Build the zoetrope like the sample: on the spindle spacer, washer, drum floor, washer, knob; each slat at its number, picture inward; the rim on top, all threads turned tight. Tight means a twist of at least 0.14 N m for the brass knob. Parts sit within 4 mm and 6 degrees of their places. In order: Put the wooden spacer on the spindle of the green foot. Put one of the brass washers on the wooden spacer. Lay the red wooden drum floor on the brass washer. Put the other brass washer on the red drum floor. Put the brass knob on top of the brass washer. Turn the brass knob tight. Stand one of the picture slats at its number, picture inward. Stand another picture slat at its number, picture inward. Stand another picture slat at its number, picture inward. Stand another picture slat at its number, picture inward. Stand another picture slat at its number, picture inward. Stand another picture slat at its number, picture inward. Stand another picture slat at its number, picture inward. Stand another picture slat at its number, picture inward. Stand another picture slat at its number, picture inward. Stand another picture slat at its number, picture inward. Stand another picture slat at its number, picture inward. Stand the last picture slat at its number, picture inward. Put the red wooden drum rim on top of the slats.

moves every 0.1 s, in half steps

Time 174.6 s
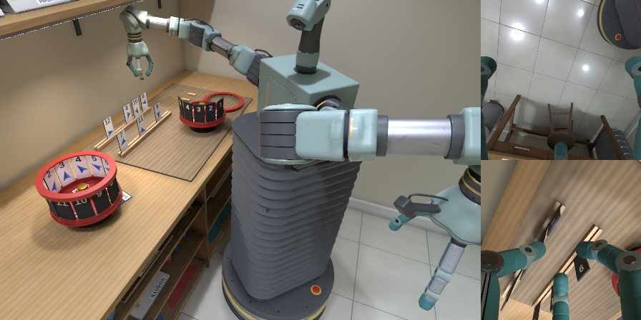C538 R393639586501600500595499469039t500472646i524514646m477513646e462591586 L584605325500600500457500590142t500582647i571459647m429459647e524564355

R495626509
R500620504500502502500
R502594500
R504566500
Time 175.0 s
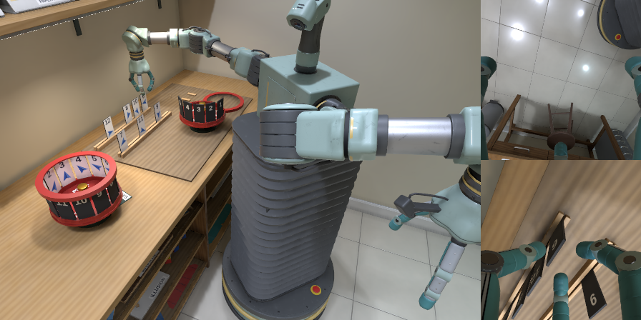C538 R392658587501600500594499467039t500472646i524514646m477513646e462599587 L584604326500600500457500590142t500582647i571459647m429459647e524564355

R504536498
hold
hold
hold
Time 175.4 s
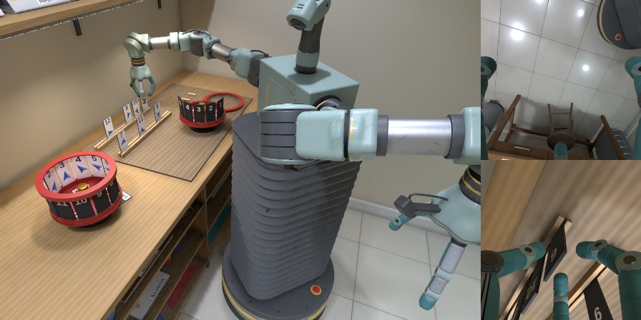C538 R392663587500600500594500467039t500472646i524514646m477513646e462600587 L584605326500600500457500590142t500582647i571459647m429459647e524564355

hold
R502496500
hold
R500496500t500505500i496498500m504498500
R498498498
R496498498500500502500t500505500i496498500m504498500
Rt500505500i496498500m504498500
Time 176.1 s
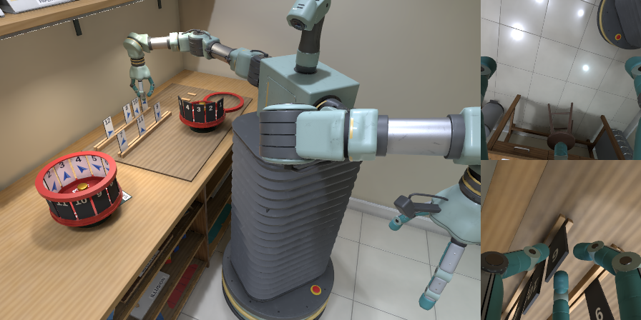C538 R391663587500600500594500467030t500477646i520512646m480512646e462600586 L584605326500600500457500590142t500582647i571459647m429459647e524564355

Rt500504500i496498500m504498500
Rt500504500i496498500m504498500
Rt500504500i496498500m504498500
Rt500504500i496497500m504497500
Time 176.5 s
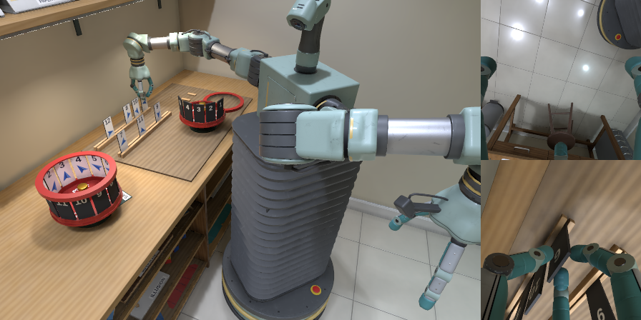C538 R391663587500600500594500467020t500483646i516510646m484509646e462601586 L584605326500600500457500590142t500582647i571459647m429459647e524564355

Rt500504500i496497500m504497500
Rt500504500i496497500m504497500
Rt500504500i496498500m504498500
R504494500t500505500i496498500m504498500
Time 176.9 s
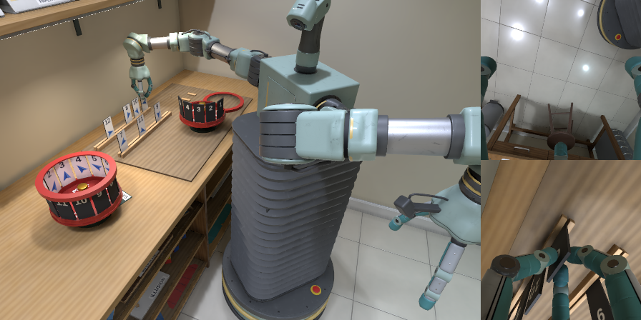C538 R391663587500600500594500467010t500488647i511507647m489506647e462601586 L584605326500600500457500590142t500582647i571459647m429459647e524564355

R504486500t500501500i496497500m505497500
R504476500t500499500i495497500m500499500
R502452498i495496499m499500499
R502422498t500502499i497498499m501499499
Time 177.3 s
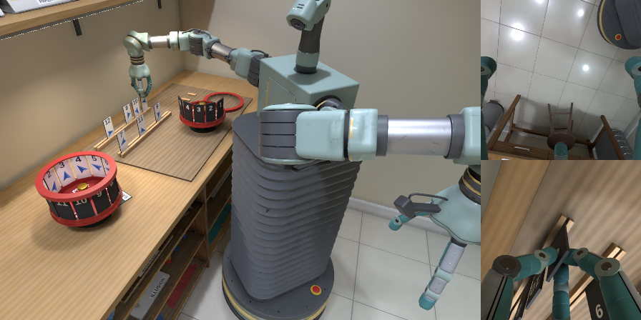C538 R391660587500600500594500467006t500487647i507505647m491506647e462600587 L584605326500600500457500590142t500582647i571459647m429459647e524564355

R508402497t500509496i493496495m510494495
R520394496500498500500t500515493i487492491m517490491
R545410492502494498500t500518490i482489486m520488486
R579436487504490496500
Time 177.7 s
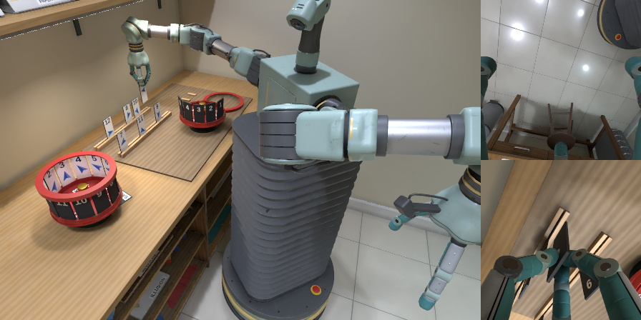C538 R393646586500600500595501468000t500489646i506504646m495504646e464595588 L584605325500600500457500590142t500582647i571459647m429459647e524564355

R614464477507484493500t500516491i482489486
R644482466509478491500
R656492445509474489500
R653496419509472487500
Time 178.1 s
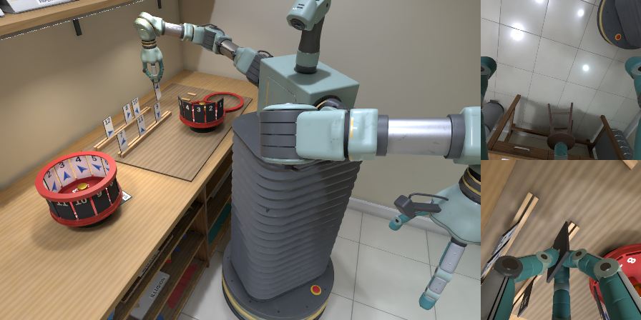C538 R412641582503600505597498478000t500490646i505504646m495504646e477600598 L584604326500600500457500590142t500582647i571459647m429459647e524564355

R633498399509472487500
R606498390509476487500
R575498401507480489500
R549498423503486492500
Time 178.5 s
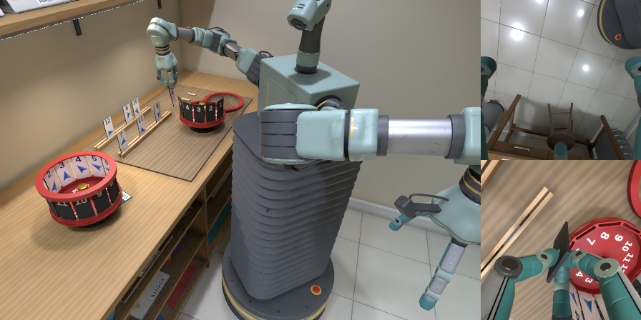C538 R430641566508599511599493491000t500490646i505504646m495504646e480602600 L584605325500600500457500590142t500582647i571459647m429459647e524564355

R529500449501492494500
R517498472500496496500
hold
hold
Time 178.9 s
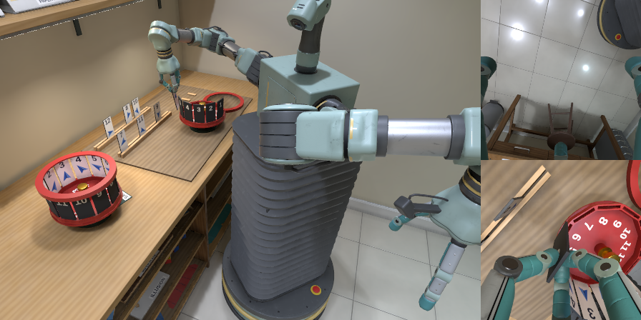C538 R434642560510599512599491494000t500490646i505504646m495504646e479601599 L584605325500600500457500590142t500582647i571459647m429459647e524564355

hold
hold
R510498499503502508500
R516500497505502514500
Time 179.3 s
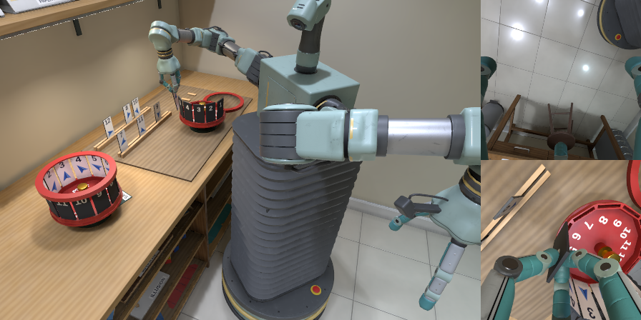C538 R434642559509599512600492494000t500490646i505504646m495504646e479601599 L584605325500600500457500590142t500582647i571459647m429459647e524564355

R522502496505502514500
R524504498
R522506500502502504500
R518508500
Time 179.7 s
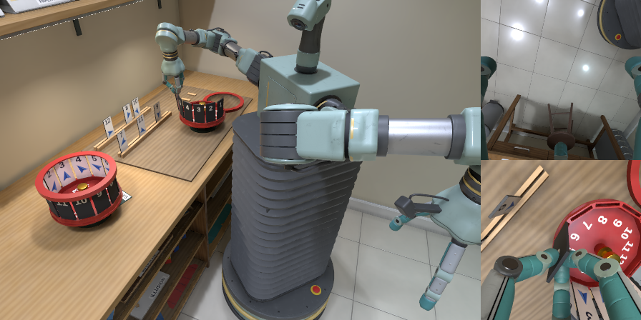C538 R437643559504599514600497493000t500490646i505504646m495504646e481602601 L584605325500600500457500590142t500582647i571459647m429459647e524564355

R514508499
R512506499500498500500
R510504497498494500500
R508502495496490502500
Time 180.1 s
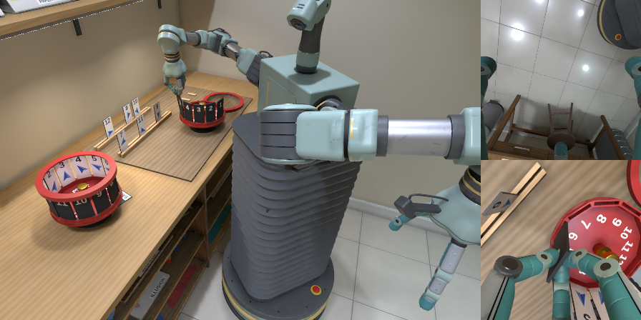C538 R439644559503599514600497494000t500490646i505504646m495504646e482603601 L584605325500600500457500590142t500582647i571459647m429459647e524564355

R508502495494488503500
R508502497490484505500
R510506497486480505500
R512508495482474506500e529526511
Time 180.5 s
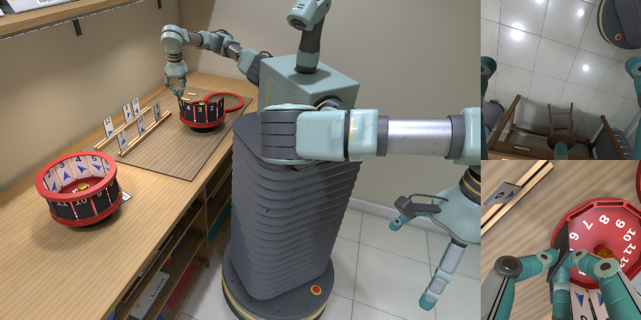C538 R440645558500600509600500503000t500490646i505504646m495504646e485605602 L584605325500600500457500590142t500582647i571459647m429459647e524564355

R515512485484462505500e523528508
R515512472486450503500
R517512464492444503500
R517510462496446500500
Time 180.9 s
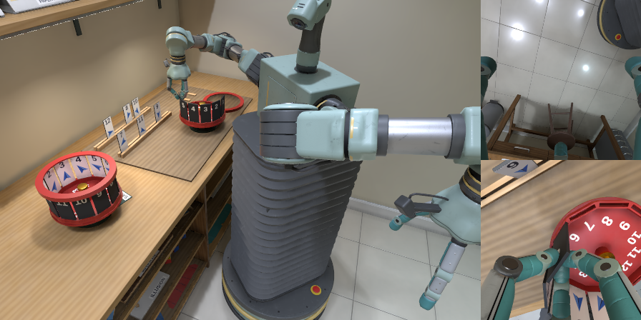C538 R442647554497600502596502529000t500490646i505504646m495504646e488608604 L584605325500600500457500590142t500582647i571459647m429459647e524564355

R517506466498452498500
R514502473500462498500
R510498483500474500500
hold
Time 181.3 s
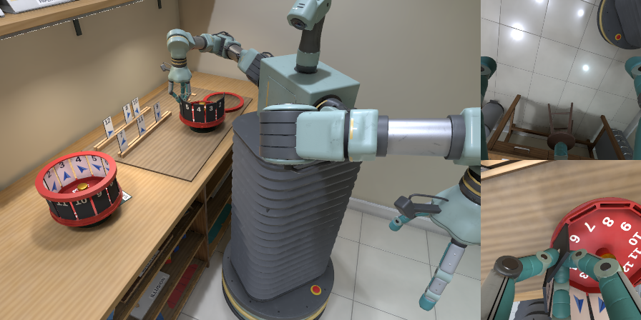C538 R443648550497600501588502547000t500490646i505504646m495504646e486607603 L584605325500600500457500590142t500582647i571459647m429459647e524564355

hold
hold
hold
R502498500t500511494i487492491m513492491
R502500500t500503499i496498498m504497498
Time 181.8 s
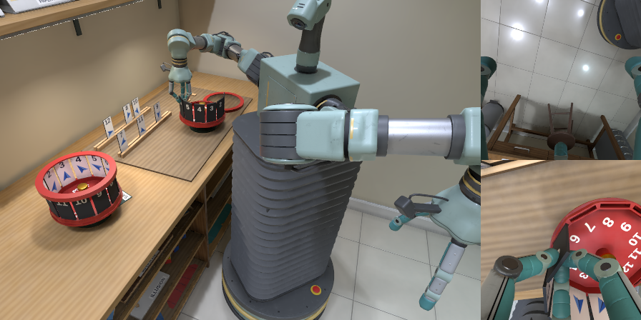C538 R443648549497600501587502548001t500489646i506504646m494504646e486607603 L584605325500600500457500590142t500582647i571459647m429459647e524564355

R502498500t500499500i501500500m499500500
R502494502t500498500i502501500m498501500
R502482502t500497499i503501499m497501499
R502468500t500496499i504502499m496502499
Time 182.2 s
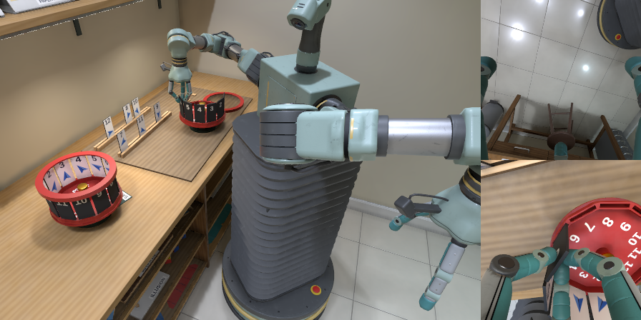C538 R443647549497600501587502548007t500486646i508505646m492506645e486607603 L584605325500600500457500590142t500582647i571459647m429459647e524564355

R502442498500502500500t500488499i513507500m488507500
R497422494t500488500i515508501m485508501
R482420482498508500500
R462432463498516498500
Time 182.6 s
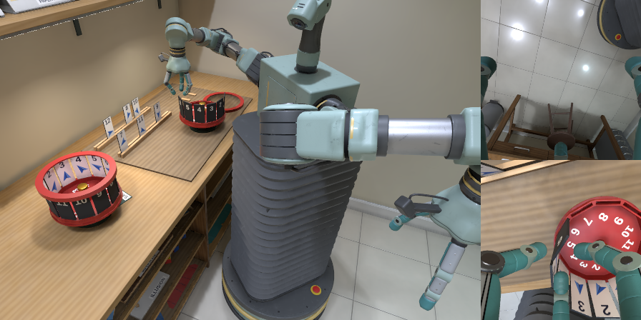C538 R442637548497600501589503546036t500473646i522513646m478513646e483603602 L584605325500600500457500590142t500582647i571459647m429459647e524564355

R434454436498528498500
R407474412500538498500
R390488394500544498500
R379496383498548498500
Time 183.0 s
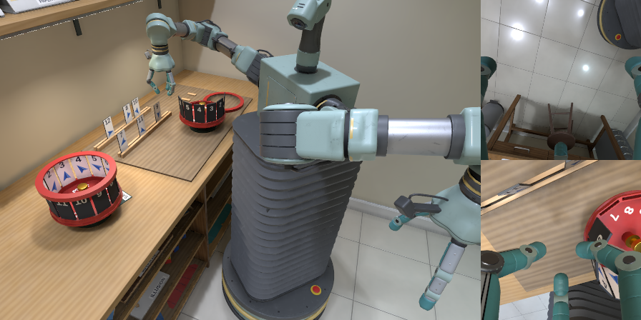C538 R427632535499600501596501528039t500473646i524514646m476514646e469593592 L584605325500600500457500590142t500582647i571459647m429459647e524564355

R374500379498552500500e390448382
R374508377498554500500
R378526381498556500500
R385552388498556500500
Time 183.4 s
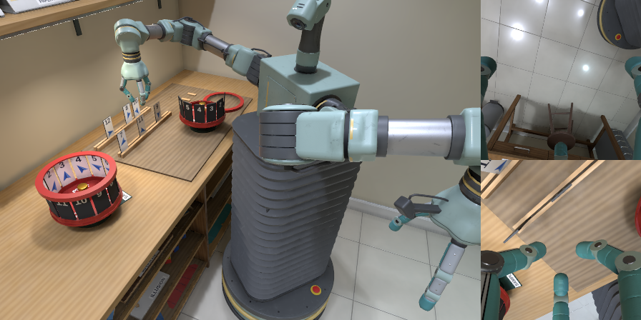C538 R407634516500600501600500499039t500473646i524514646m476514646e452586573 L584605325500600500457500590142t500582647i571459647m429459647e524564355

R401588403498556500500
R418616421498554500500
R443626445498544500500
R463620465498532502500
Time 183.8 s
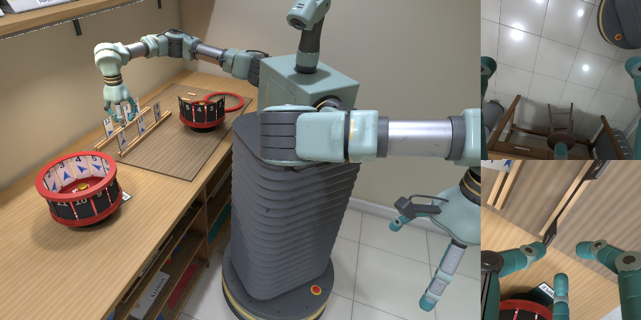C538 R394652503501600500596499472039t500473646i524514646m476514646e442592557 L584605325500600500457500590142t500582647i571459647m429459647e524564355

R480594482
R491566493498510502500
R498538498
R500518500
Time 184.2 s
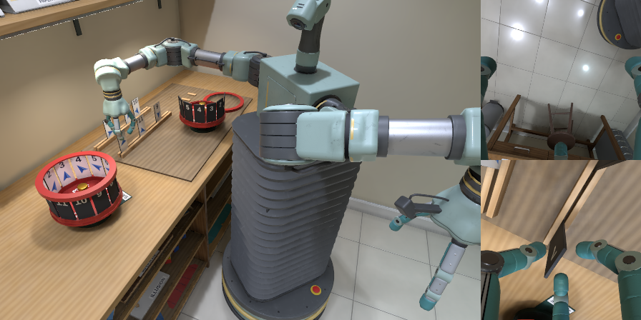C538 R392662502500600499594499466039t500473646i524514646m476514646e440600554 L584605325500600500457500590142t500582647i571459647m429459647e524564354

hold
hold
hold
R498498502502500500500t500503500i497498500m503498500
R496498502502498502500t500504500i496498500
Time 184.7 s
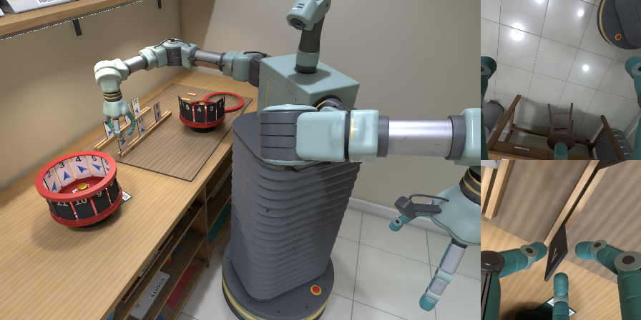C538 R392663502500600500594499466036t500475646i522513646m478513646e440600554 L584605325500600500457500590142t500582647i571459647m429459647e524564354

Rt500504500i496498500m504498500
Rt500504500i496498500m504498500
Rt500504500i496498500m504498500
Rt500504500i496498500m504498500
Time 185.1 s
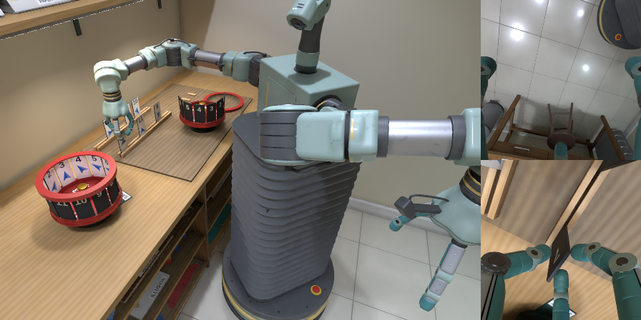C538 R391663502500600500594500467025t500480646i518510646m482511646e440600554 L584605325500600500457500590142t500582647i571459647m429459647e524564355

Rt500504500i496498500m504498500
Rt500504500i496497500m504498500
Rt500504500i496497500m504497500
Rt500504500i496497500m504497500
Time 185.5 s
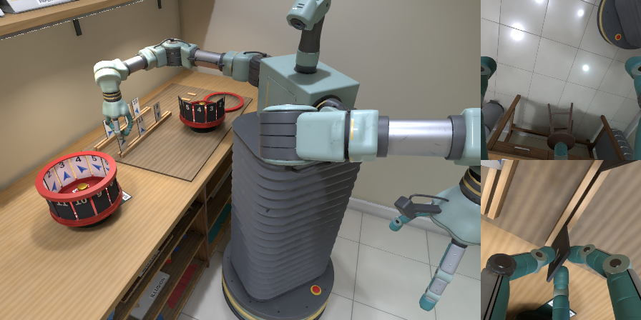C538 R391663502500600500594500467015t500485646i513507647m487508646e440600554 L584605325500600500457500590142t500582647i571459647m429459647e524564355

Rt500504500i496498500m504497500
R502494500t500504500i496498500m504498500
R502486500t500504500i495498500m504498500
R502472502t500499500i495497500m504497500
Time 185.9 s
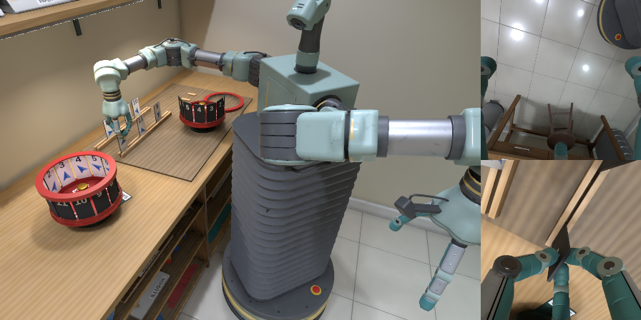C538 R391662502500600500594500467006t500488647i509506647m491506647e440600554 L584605325500600500457500590142t500582647i571459647m429459647e524564355

R507450509i500499500m505497500
R516430519502496498500t500502499i498498499m501499499
R530412539504492498500t500509496i491494494m508495494
R546408560506488495500t500515493i483490489m514491489
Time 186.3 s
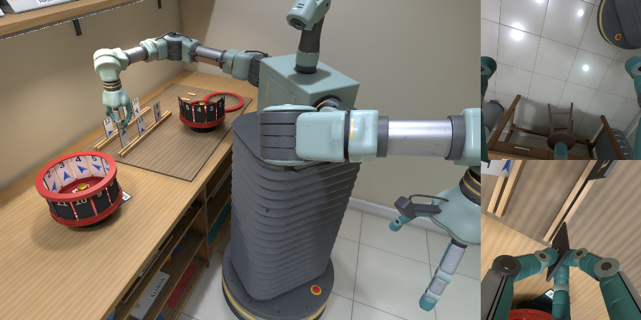C538 R394652505500600501595500469002t500488646i506504646m494504646e441595556 L584605325500600500457500590142t500582647i571459647m429459647e524564354

R564418586505486493500t500517491i480488485m518489486
R578436607507484493500
R590458622507482491500i482489486
R596476630507482491500
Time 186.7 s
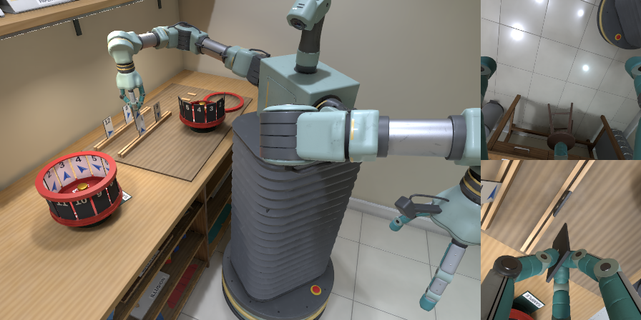C538 R406642522503600505597498478000t500489646i505504646m494504645e449589569 L584605325500600500457500590142t500582647i571459647m429459647e524564354

R599488631507482491500
R599494633505482491500
R599496631505482491500
R594498628505482489500
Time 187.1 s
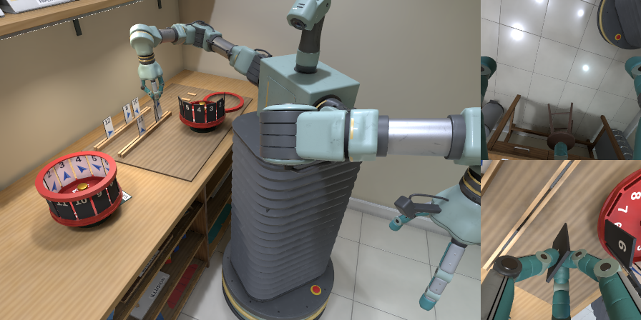C538 R421641543507599508599495487000t500489646i505504645m494504645e463592587 L584605325500600500457500590142t500582647i571459647m429459647e524564355

R585500613505484491500
R573498596505486491500
R555498569
R539498547504492496500
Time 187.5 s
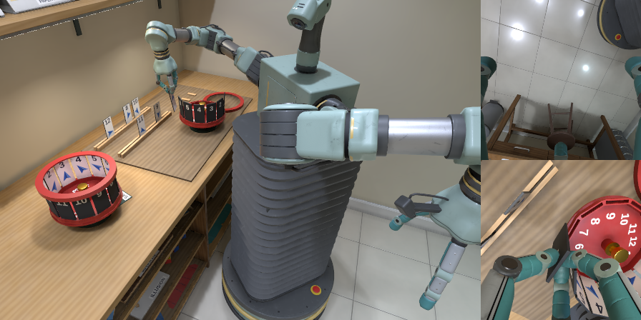C538 R432641557510599511599491494000t500489646i505504645m494504645e476598597 L584605326500600500457500590142t500582647i571459647m429459647e524564355

R523498526
R511498513
hold
hold
hold
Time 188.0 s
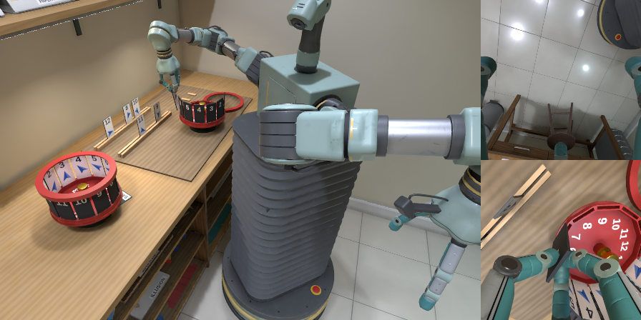C538 R434641560510599512599490496000t500489646i505504645m494504645e478600599 L584605325500600500457500590142t500582647i571459647m429459647e524564355

R512498497507500507500
R519500492513498515500
R525502492513498515500
R526502496
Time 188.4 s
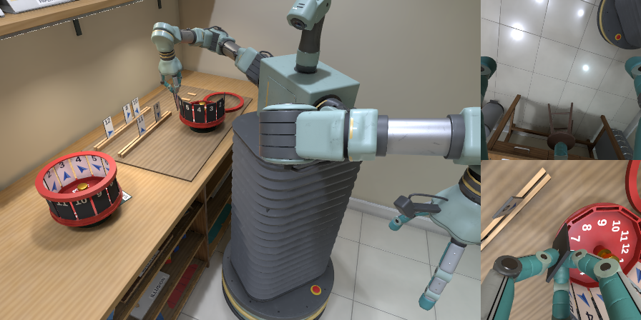C538 R435642559506599516600494496000t500489646i505504645m494504645e479601599 L584605325500600500457500590142t500582647i571459647m429459647e524564355

R522504498
R518506500
R514508501
R512506499
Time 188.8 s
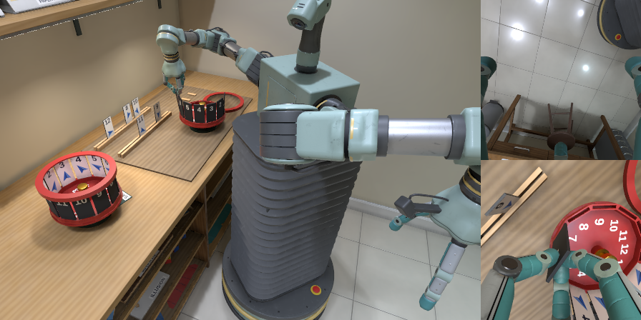C538 R438643559503598519600497496000t500489646i505504645m494504645e480602600 L584605325500600500457500590142t500582647i571459647m429459647e524564355

R510504497498496500500
R508502495496492502500
R508502497492488503500
R508502497488484505500
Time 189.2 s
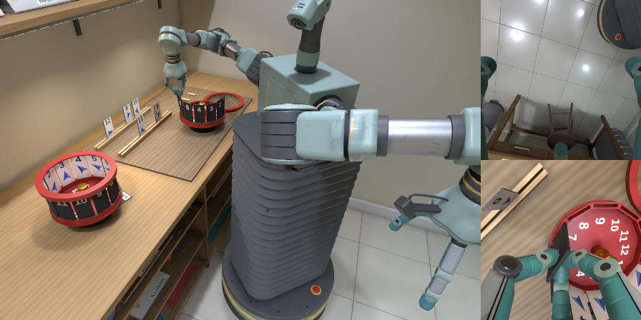C538 R439644558502598518600498499000t500489646i505504645m494504645e482603601 L584605325500600500457500590142t500582647i571459647m429459647e524564355

R510506497486478505500
R510510495485472507500
R513512485484462505500e523528508
R516512474488452503500
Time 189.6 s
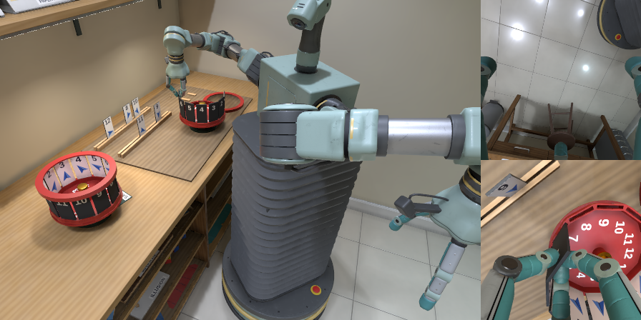C538 R440646557498599511599501511000t500489646i505504645m494504645e486606603 L584605325500600500457500590142t500582647i571459647m429459647e524564355

R517510466492446501500
R517508464496446500500
R517506466498454500500
R515502472500462498500
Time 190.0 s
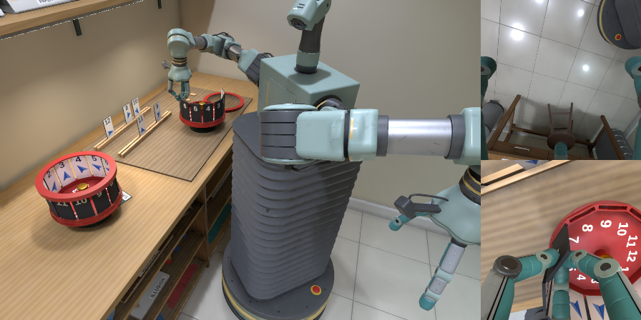C538 R442647552495600505592503538000t500489646i505504645m494504645e486608603 L584605325500600500457500590142t500582647i571459647m429459647e524564355

R510500483500476498500
hold
R504498498
hold
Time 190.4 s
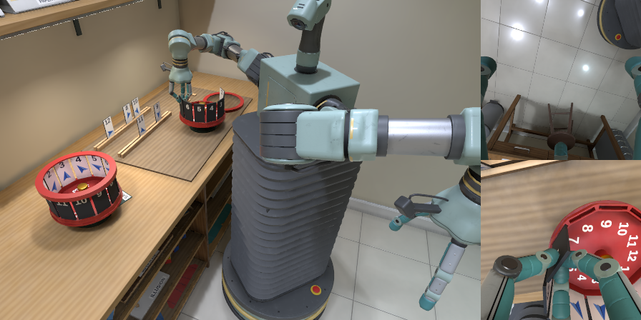C538 R443648549495600505587502550000t500489646i505504645m494504645e485607603 L584605325500600500457500590142t500582647i571459647m429459647e524564355

hold
hold
hold
Rt500509496i490494494m510494494
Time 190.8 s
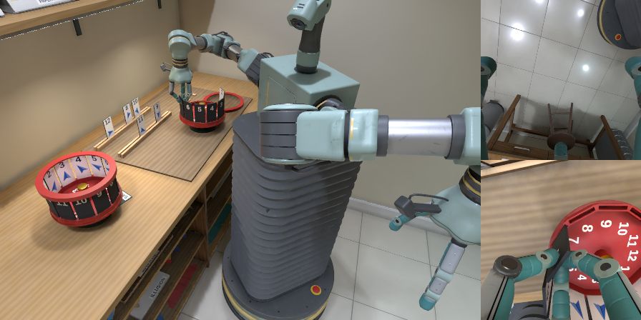C538 R444648549495600504586502550000t500489646i505504645m494504645e485607603 L584605325500600500457500590142t500582647i571459647m429459647e524564355

Rt500501500i499499500m501499500
Rt500499500i501501500m499501500
R502494502t500498499i502501499m498501499
R502484502t500497499i503501499m497501499
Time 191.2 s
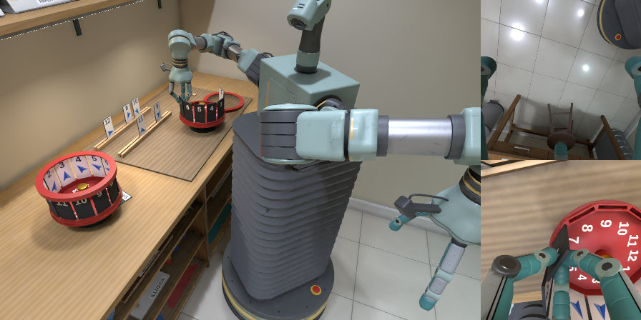C538 R444648549495600504586502550004t500487647i507505646m493505646e485607603 L584605325500600500457500590142t500582647i571459647m429459647e524564355

R502472500t500493500i508504500m493503500
R500446500t500485500i515508501m486508501
R496426500500502502500t500489500i514507501m487507501
R480420502498508500500
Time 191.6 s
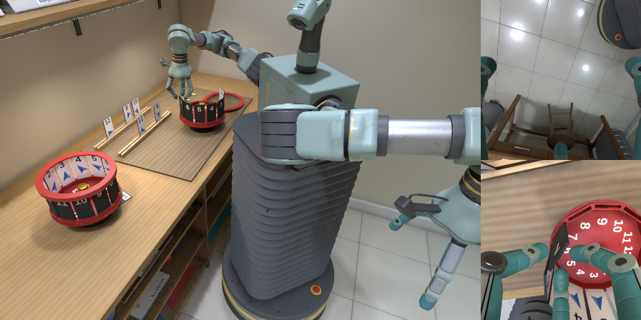C538 R443642549495600504587502550031t500474646i519512646m481511646e484605602 L584605325500600500457500590142t500582647i571459647m429459647e524564355

R458430506498514500500
R423452509498526500500m498501500
R391472514496536498500
R363486517496546498500
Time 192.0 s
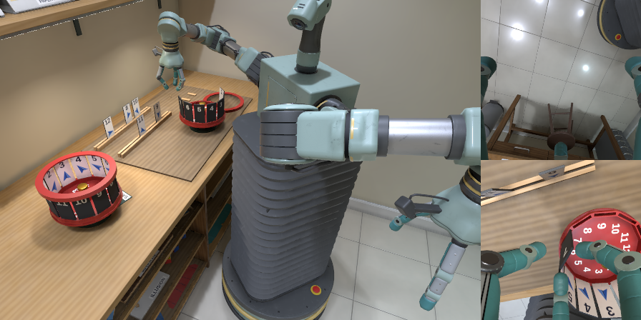C538 R433633551496600504592503540038t500473646i523513647m477513646e478599599 L584605325500600500457500590142t500582647i571459647m429459647e524564355

R347494518496550498500e431444446
R339502519496554500500
R337512519496558500500
R343534519496560500500
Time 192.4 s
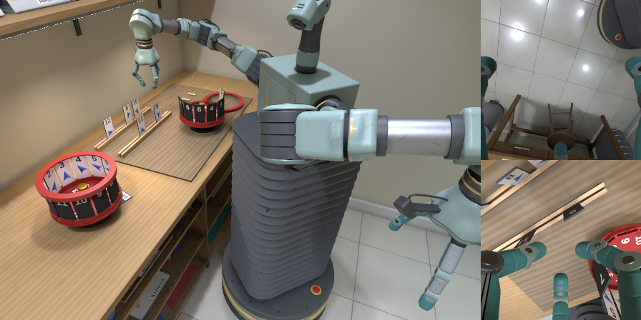C538 R412633553498600502599501516038t500473646i523513647m477513646e467591590 L584605325500600500457500590142t500582647i571459647m429459647e524564355

R355560518498560500500
R377592516498560500500
R399614511498556500500
R428622509498544500500
